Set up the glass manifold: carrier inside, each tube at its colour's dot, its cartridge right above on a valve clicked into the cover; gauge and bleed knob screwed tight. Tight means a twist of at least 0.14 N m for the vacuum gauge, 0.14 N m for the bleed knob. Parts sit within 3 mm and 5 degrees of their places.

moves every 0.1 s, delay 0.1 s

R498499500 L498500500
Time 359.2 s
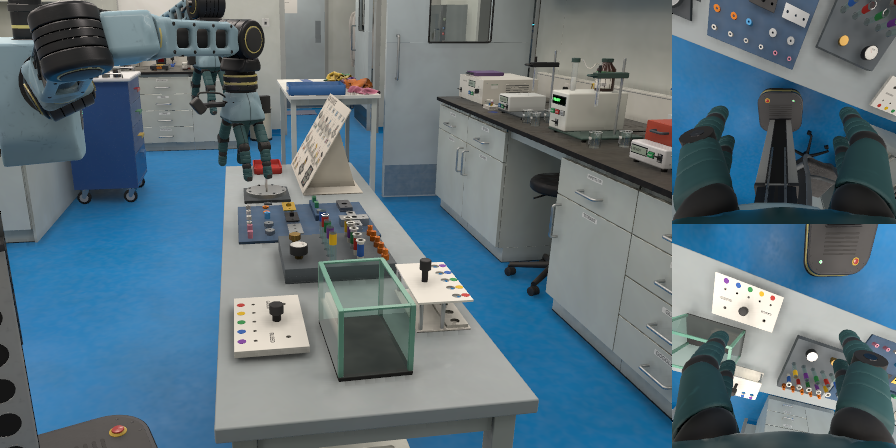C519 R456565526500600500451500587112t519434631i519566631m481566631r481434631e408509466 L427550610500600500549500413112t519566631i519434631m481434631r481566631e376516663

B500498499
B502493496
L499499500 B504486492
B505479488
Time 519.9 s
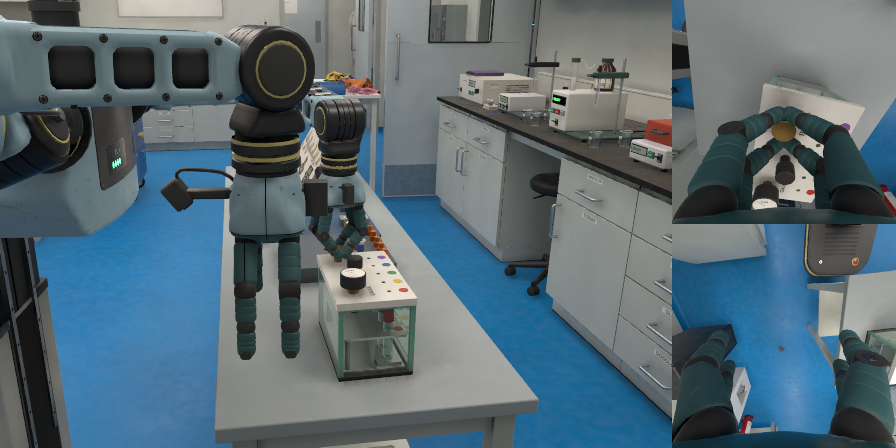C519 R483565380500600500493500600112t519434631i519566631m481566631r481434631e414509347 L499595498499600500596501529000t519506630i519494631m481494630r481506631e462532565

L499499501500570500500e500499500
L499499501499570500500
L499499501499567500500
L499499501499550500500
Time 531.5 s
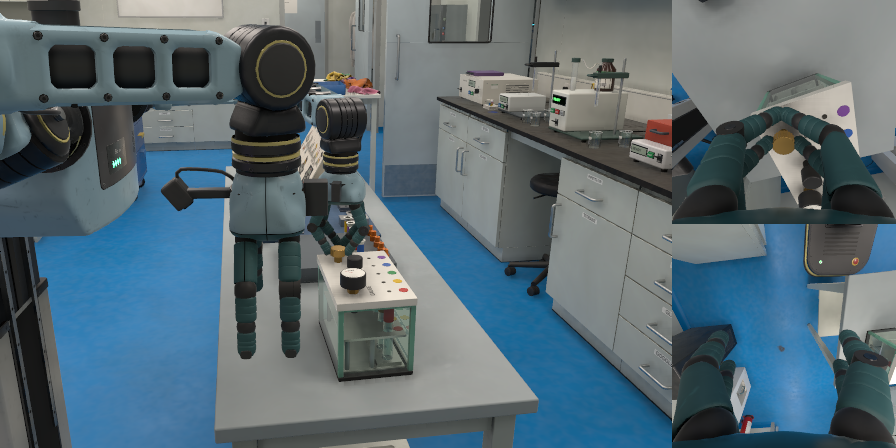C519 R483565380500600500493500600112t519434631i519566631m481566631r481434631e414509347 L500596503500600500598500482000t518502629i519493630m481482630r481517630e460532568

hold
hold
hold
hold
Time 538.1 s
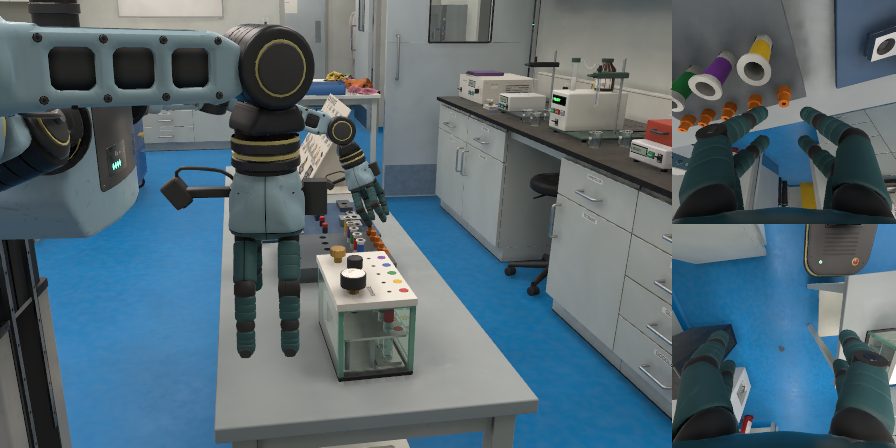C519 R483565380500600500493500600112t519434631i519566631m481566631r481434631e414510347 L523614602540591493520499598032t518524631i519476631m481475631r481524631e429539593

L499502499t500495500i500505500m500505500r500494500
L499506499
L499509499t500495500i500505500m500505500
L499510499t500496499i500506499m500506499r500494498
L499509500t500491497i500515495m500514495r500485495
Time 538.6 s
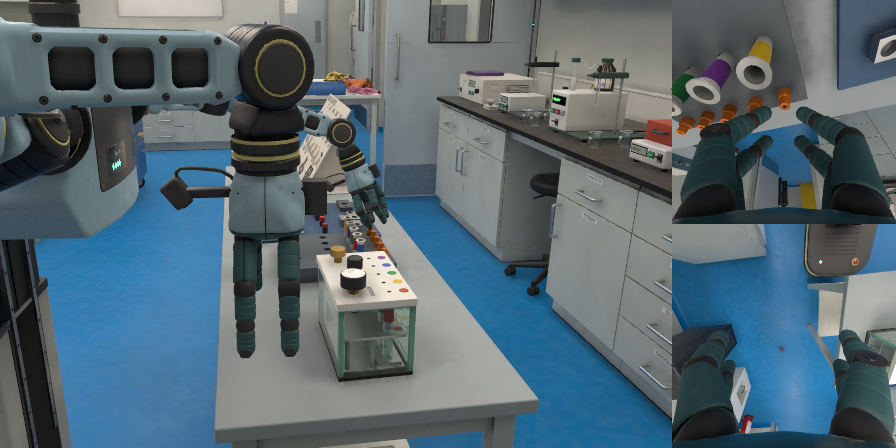C519 R483565380500600500493500600112t519434631i519566631m481566631r481434631e414510347 L523616602540591493520499598023t518520631i519480631m481480631r481519631e429540593

L499506500t500500501i500501500m500501500r500501500
Lt500502501i500497501m500497501r500504501
Lt500504501i500493502
Lt500502500
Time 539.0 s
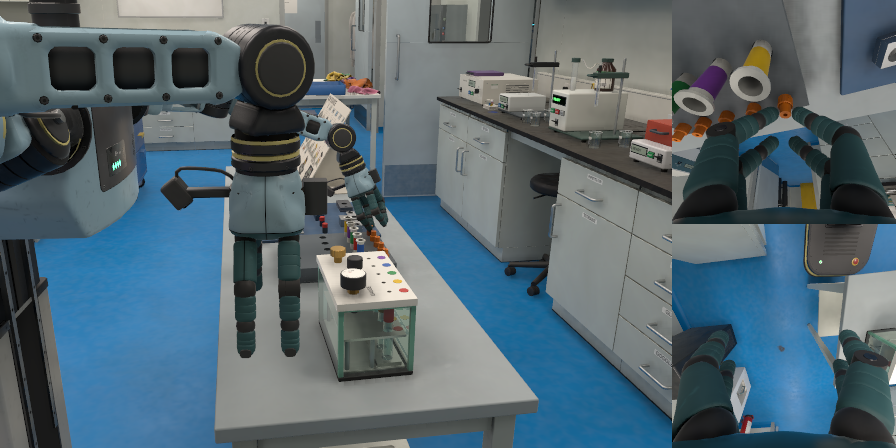C519 R483565380500600500493500600112t519434631i519566631m481566631r481434631e414510347 L523618602540591492520500598015t518517631i519485630m481485630r481515630e430541592

hold
hold
Lt500496500i500504500m500504500r500496500
hold
Lt500495500i500504500m500504500
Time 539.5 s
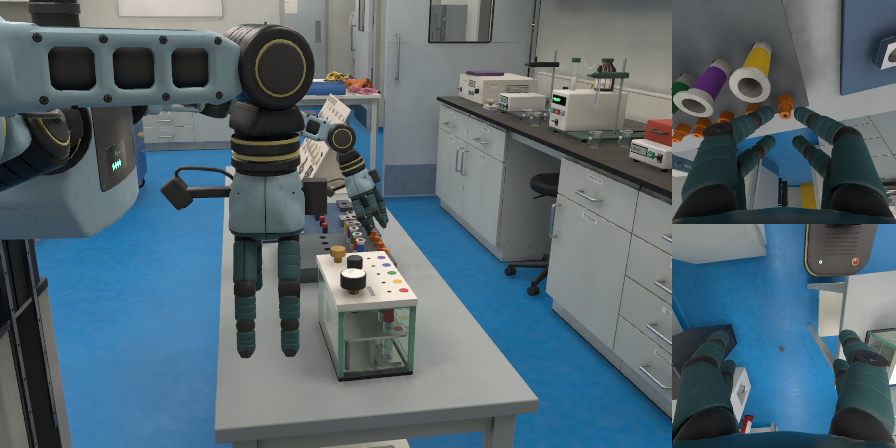C519 R483565380500600500493500600112t519434631i519566631m481566631r481434631e414510347 L523618602540591493520499598017t518517631i519483631m481483631r481517631e430541592

Lt500495500i500504500m500504500r500496500
Li500504500m500504500r500496500
Lt500499499i500503499m500502499r500498499
Lt500497499i500506498m500506498r500495498
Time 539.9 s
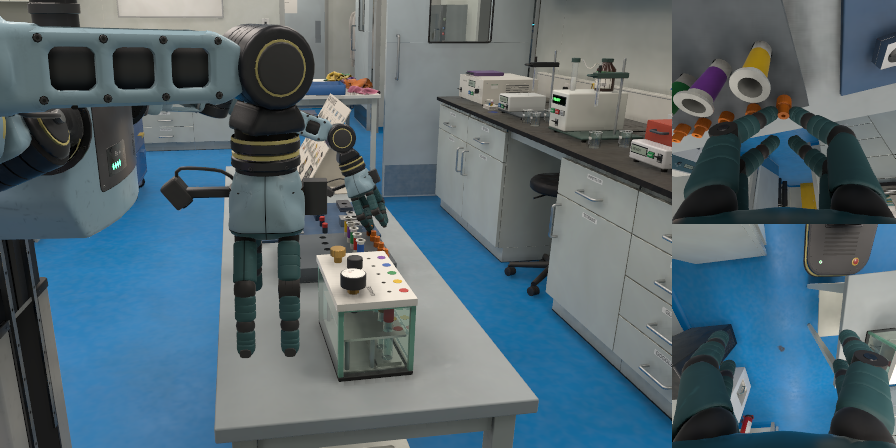C519 R483565380500600500493500600112t519434631i519566631m481566631r481434631e414510347 L523618602540591493520499598009t518512631i519487631m481488631r481512631e430541592

hold
L499498499t500496499r500496499
L499492499i500505498
L499484499t500496498i500506498
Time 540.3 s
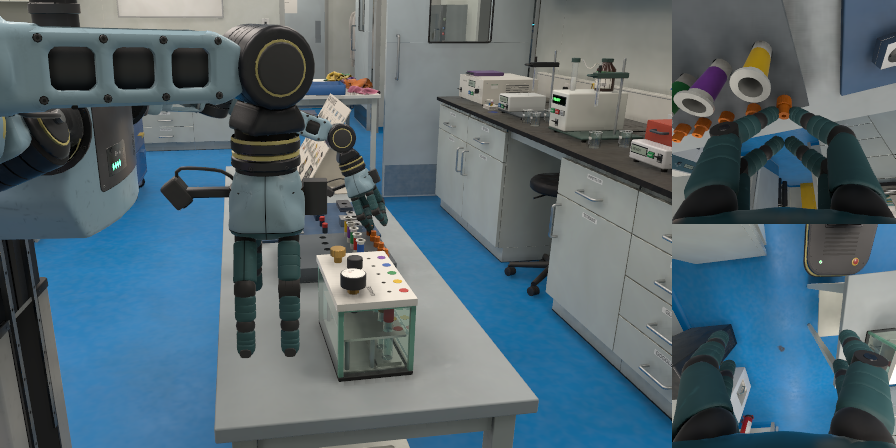C519 R483565380500600500493500600112t519434631i519566631m481566631r481434631e414510347 L523618602540591493520499598007t518512631i519488631m481493629r481508629e430541592

L499472499499501500500
L499460497499502500500t500496499m500501500r500498500
L498449488500506500500
L497441475500510500500
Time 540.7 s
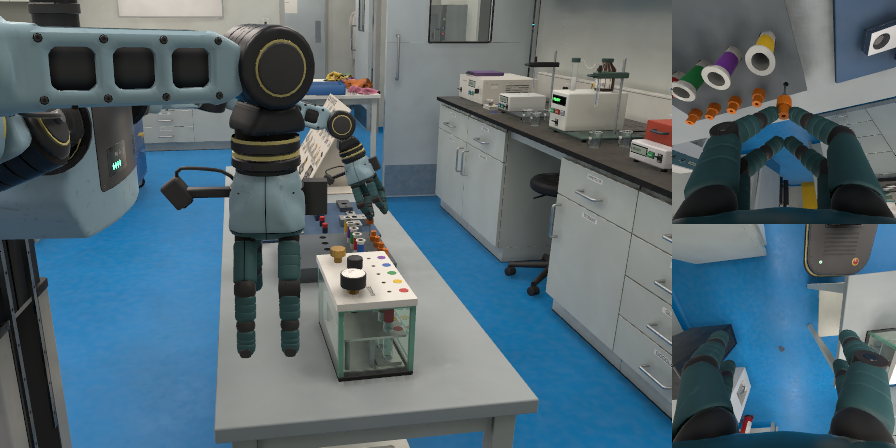C519 R483565380500600500493500600112t519434631i519566631m481566631r481434631e414510347 L522611601540591492520500598007t518511630i519488631m481493629r481508629e428538593

L495442458500514500500e491482505
L494447443500518500500
L493457432500521500500
L492467424500523501500
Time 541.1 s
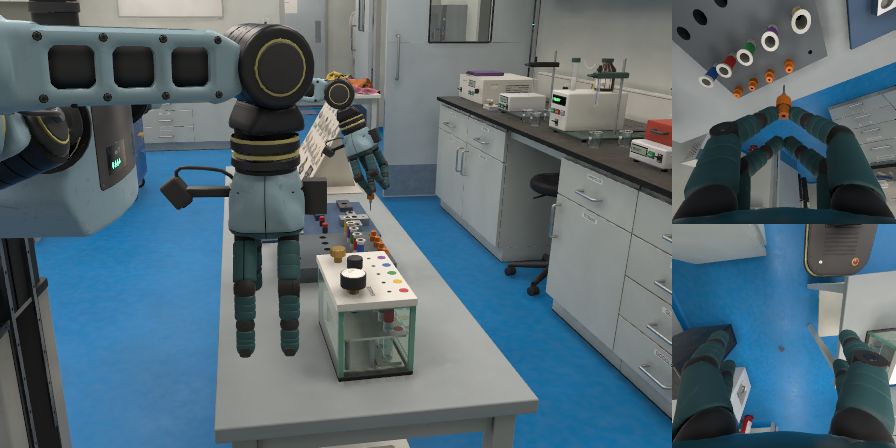C519 R483565380500600500493500600112t519434631i519566631m481566631r481434631e414510346 L522590587539591486536499593007t518511631i519488631m481493629r481507629e424533595

L491475420499524501500
L491481418499525501500
L491486417499525500500
L490489416499526500500e526498489
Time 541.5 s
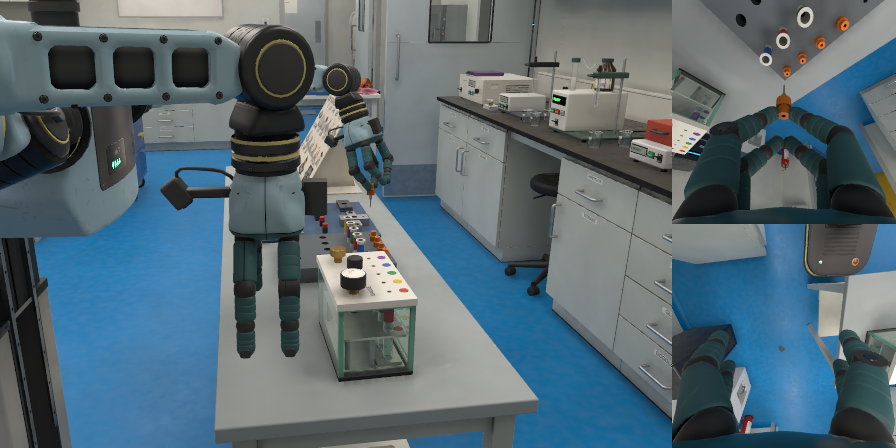C519 R483565380500600500493500600112t519434631i519566631m481566631r481434631e414510346 L520582561533592477559499580007t518511631i519488631m481493629r481507629e427531594

L490491415499526500500e530497486
L489492416499525501500e533497481
L490493416499524500500e537497477
L490493417499522500500e539497473
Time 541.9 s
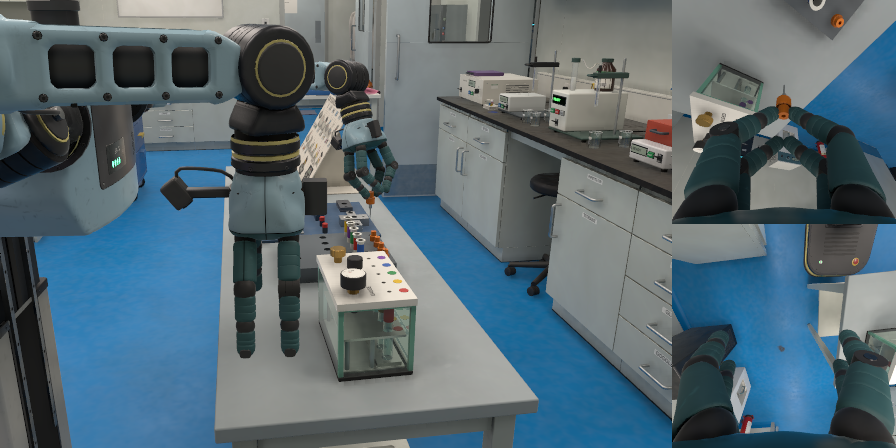C519 R483565380500600500493500600112t519434631i519566631m481566631r481434631e414509346 L517579533525592468580500560007t518511631i519488631m481493629r481507629e436530590

L490496422499519500500
L491501430499516500500
L492507444499512500500
L494512459499509500500
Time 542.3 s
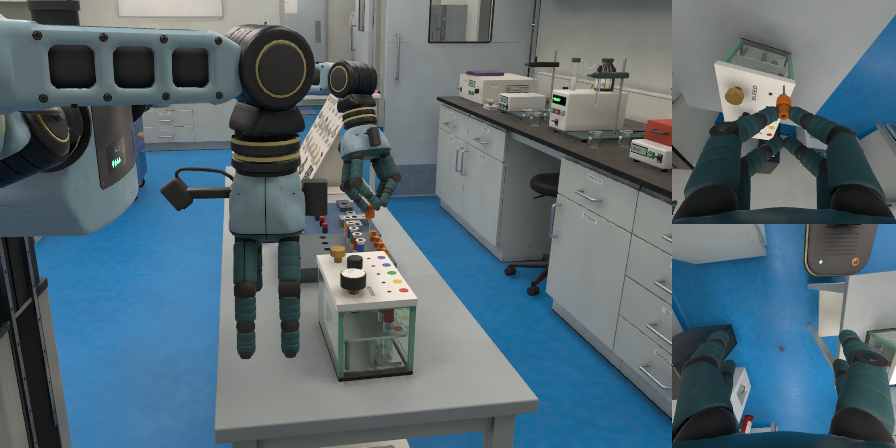C519 R483565380500600500493500600112t519434631i519566631m481566631r481434631e414509346 L515579507517592464591500542007t518511631i519488631m481493629r481507629e448530581

L496514474499506500500
L497513485
L497511493500502500500
L498508498
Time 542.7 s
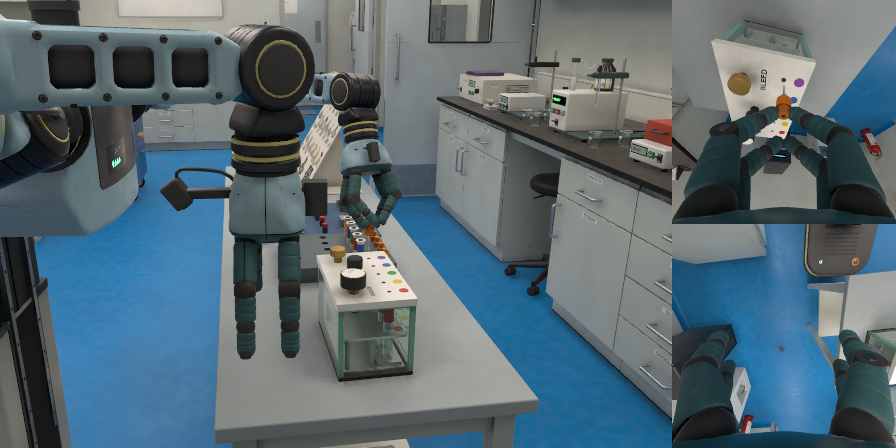C519 R483565380500600500493500600112t519434631i519566631m481566631r481434631e414509346 L514583498514591462593500536007t518511631i519488631m481493629r481507629e454532576

L499505500500501499500
hold
hold
hold
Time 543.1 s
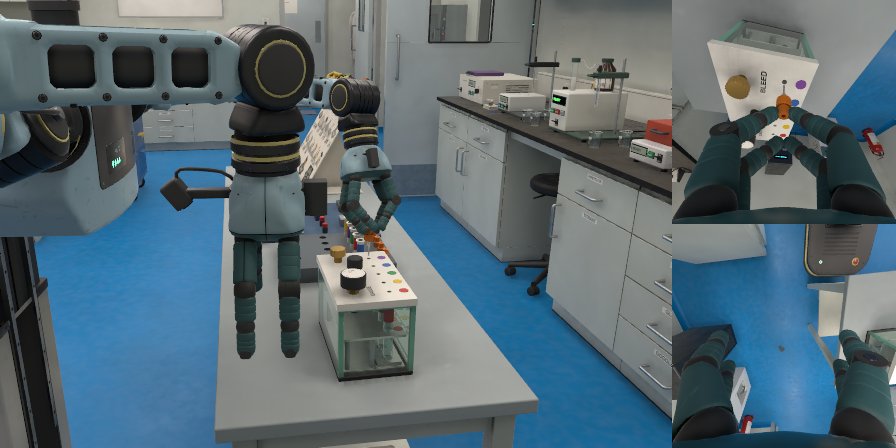C519 R483565380500600500493500600112t519434631i519566631m481566631r481434631e414509346 L514585498514591462594500535007t518511631i519488631m481493629r481507629e454533575

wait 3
L498499502
hold
hold
L499500501
hold
hold
L500500501
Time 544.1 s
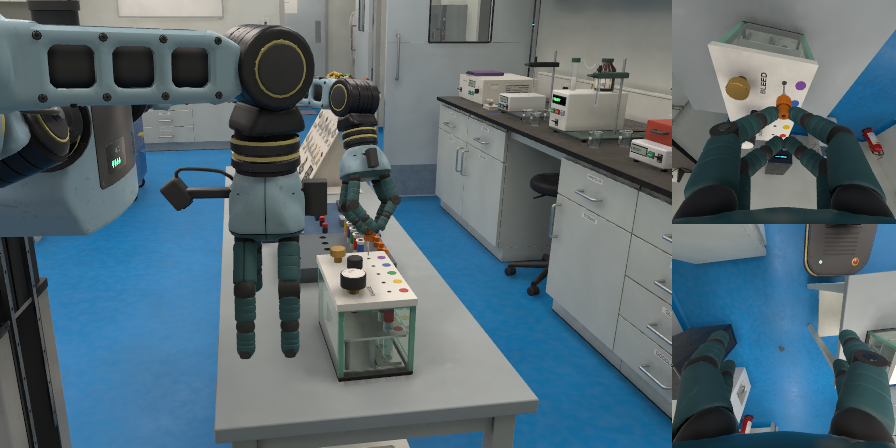C519 R483565380500600500493500600112t519434631i519566631m481566631r481434631e414509346 L514585498514591462594500535007t518511631i519488631m481493629r481507629e454533576

L500501501499500501500
L500502501
L499503501
L499507501
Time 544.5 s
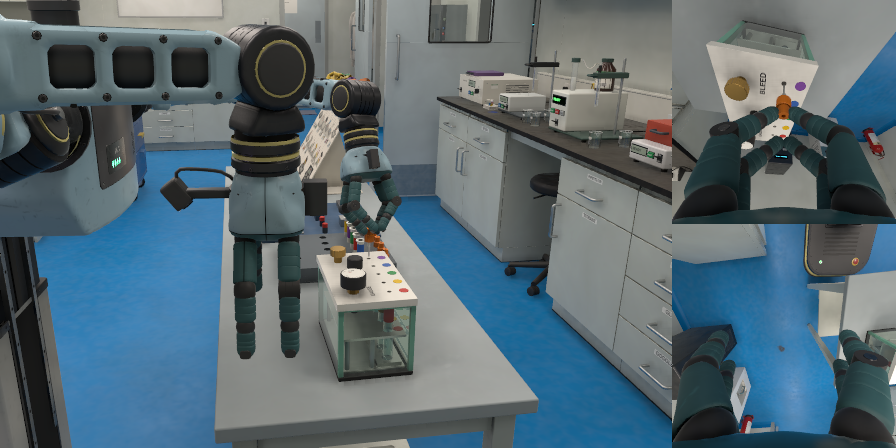C519 R483565380500600500493500600112t519434631i519566631m481566631r481434631e414509346 L514585498514591461594501535007t518511631i519488631m481493629r481507629e454533575

L499511501
L499514501e501501499
L499514500e500502500
L499513500
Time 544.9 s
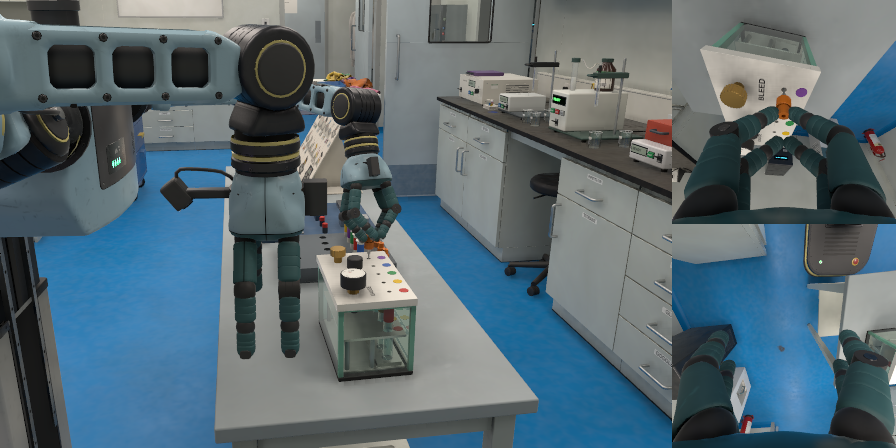C519 R483565380500600500493500600112t519434631i519566631m481566631r481434631e414509346 L514589498513591461594501535007t518511631i519488631m481493629r481507629e454534575

L499511501
L499509501
L499507501
L499505501
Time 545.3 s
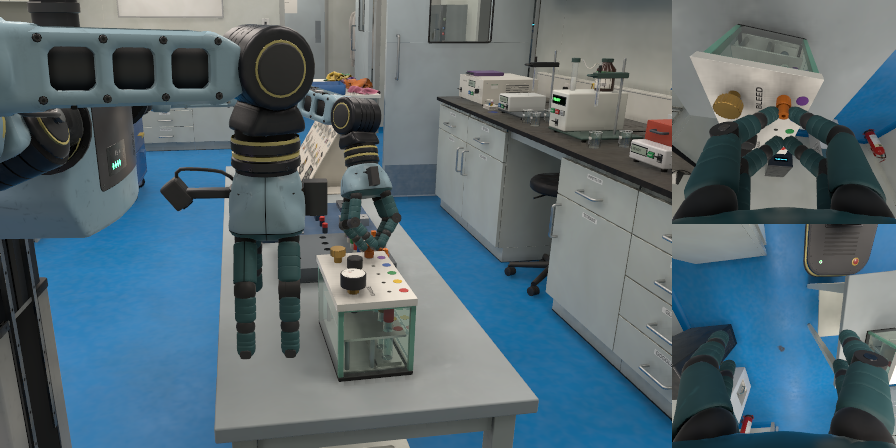C519 R483565380500600500493500600112t519434631i519566631m481566631r481434631e414510347 L514593498513591461594501535007t518511631i519488631m481493629r481507629e454535575

hold
L498500501
L499498501
L499497501
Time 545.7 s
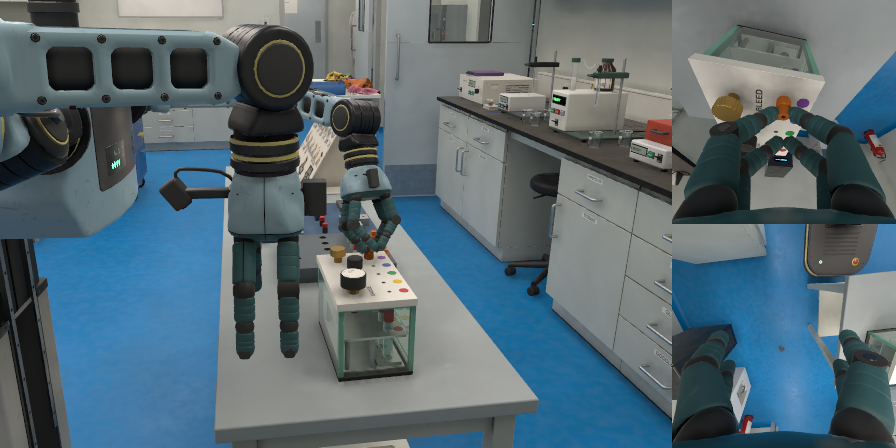C519 R483565380500600500493500600112t519434631i519566631m481566631r481434631e414510346 L514594498514591461594501535007t518511631i519488631m481493629r481507629e454536575

L499497500
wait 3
Lt500498499i500503499r500499500
Lt500499500i500499500m500499500r500499500
Lt500502500i500498500m500498500r500502500
Lt500504500i500496500m500495500r500505500
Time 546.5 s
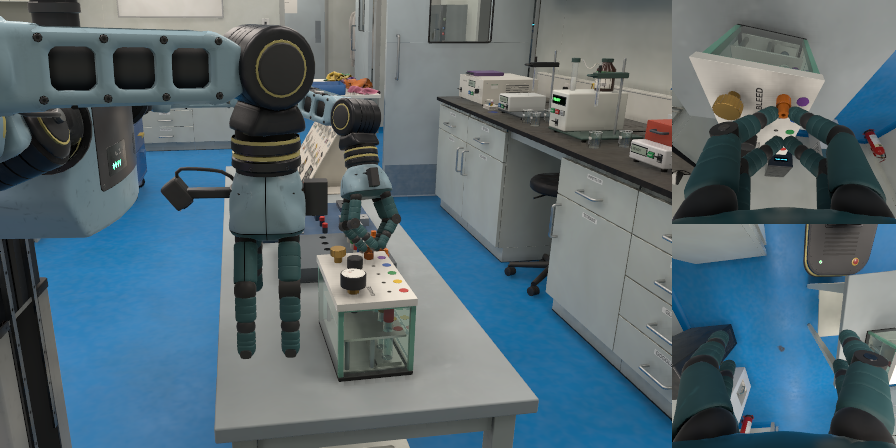C519 R483565380500600500493500600112t519434631i519566631m481566631r481434631e414510347 L514593498514591461594501535008t518511631i519487631m481492629r481507630e454536575

Lt500507500i500494500m500493501r500509501
Li500496500m500492501r500508501
Lt500503500m500494501r500507501
Lm500496501
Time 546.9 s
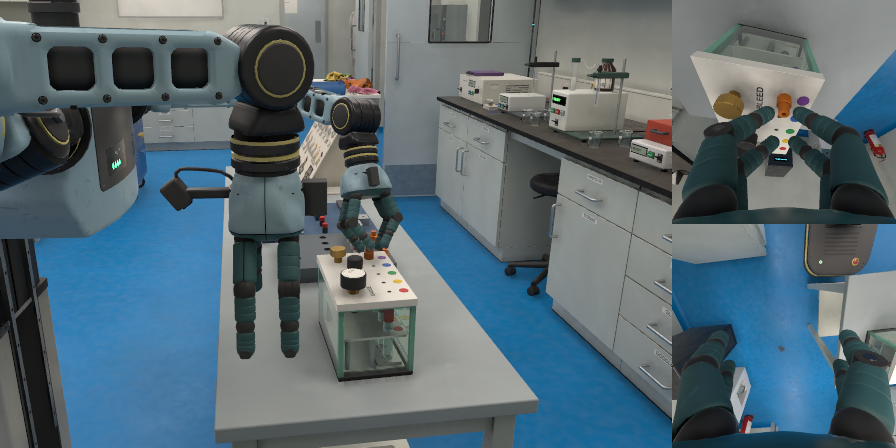C519 R483565380500600500493500600112t519434631i519566631m481566631r481434631e414510347 L514593498514591461594501535019t518518631i519482631m481486630r481514630e454536575

L499495501
L499488501
L500478505501498500500m500499500
L501469511501496501500
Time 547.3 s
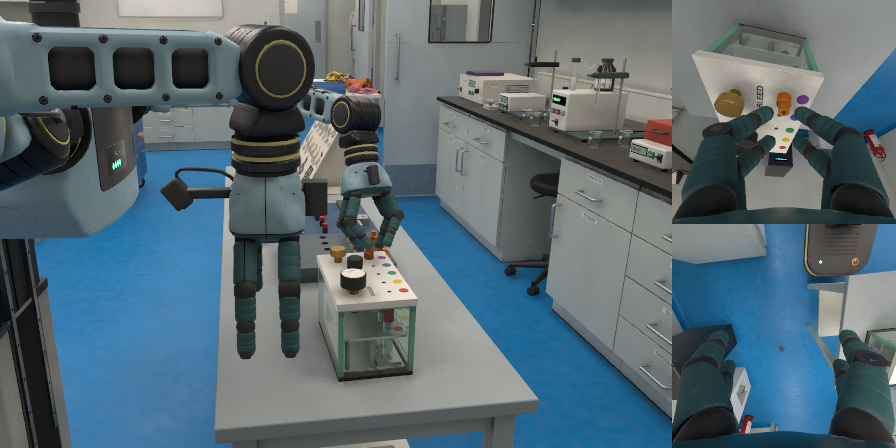C519 R483565380500600500493500600112t519434631i519566631m481566631r481434631e414510347 L514592498513591461594501535021t518518631i519481631m481483631r481518631e454535575

L504470523502492502500
L507479539502489503500
L510495553504485504500e485493516
L512509562504482505500e484497516
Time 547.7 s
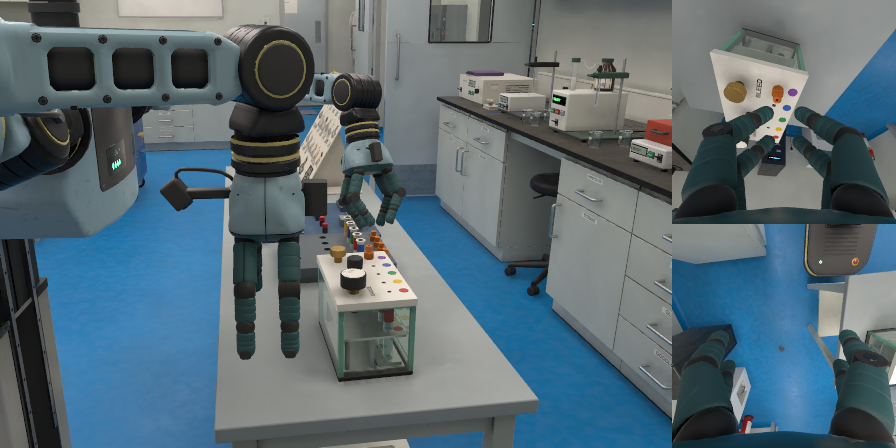C519 R483565380500600500493500600112t519434631i519566631m481566631r481434631e414510347 L515583504515592464591502542021t518518631i519481631m481482631r481518631e452532578

L512520564505480506500
L512526564505478505500
L512529562506477505500
L511531562506476504500
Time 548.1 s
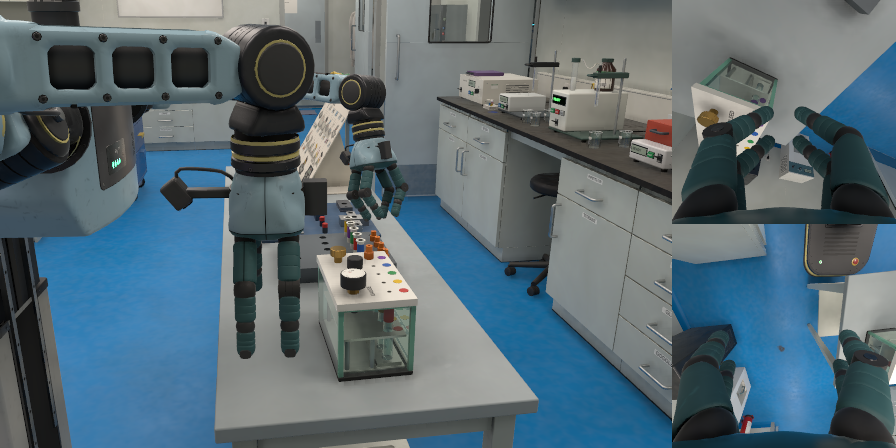C519 R483565380500600500493500600112t519434631i519566631m481566631r481434631e414509346 L519588525516595472579505561021t518518631i519481631m481482631r481518631e447532583

L511532562506477504500
L511532563505477503500e495504504
L511532563505478502500e497505502
L511531562505479501500
